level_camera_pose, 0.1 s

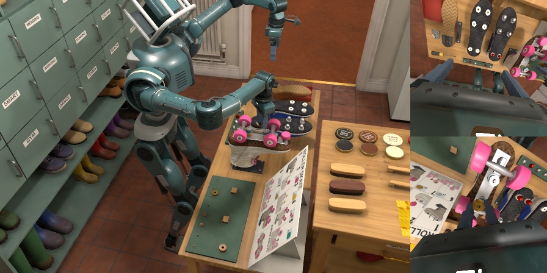R 168 983 1177, -1 100 0, -36 0 93, 25. L 253 822 1474, 0 100 0, -27 0 -96, 110. Base. Camera 1257, -4 66 75, 100 7 0
R542746544499600500464500593025 L563706619500600500473500404110 B500500500

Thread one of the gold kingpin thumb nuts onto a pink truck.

R546749547499600500462500592000 L563706618
